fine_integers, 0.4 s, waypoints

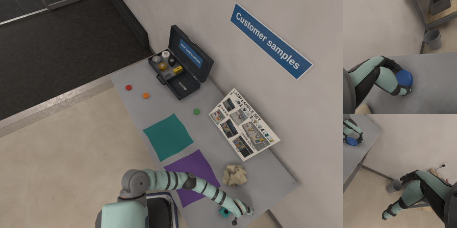R 477 -255 172, -1 0 -100, 100 -2 -1, 81, tips 13 -11 103, 18 90 104, 3 90 106. L 632 35 15, -1 0 -100, -97 23 1, 44, tips 13 -11 104, 18 -67 105, 3 -69 105. Base. Camera 221 166 1207, 3 43 -90, 99 -11 -2
47713,-25510,17241,-22451,-21910,75,8060,1263,-1111,10303,1784,8951,10406,295,8964,10560,63188,3529,1472,19514,-24576,-69,4439,1305,-1089,10446,1798,-6724,10521,279,-6853,10483,0,0,0

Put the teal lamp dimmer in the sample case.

47717,-25507,17240,-22454,-21912,88,8060,1270,-1172,10275,1788,8967,10438,303,8904,10554,62813,4487,8035,19769,-24451,-3,3014,1388,-2825,10161,1706,-5606,10335,316,-6221,10356,-2,7,-1
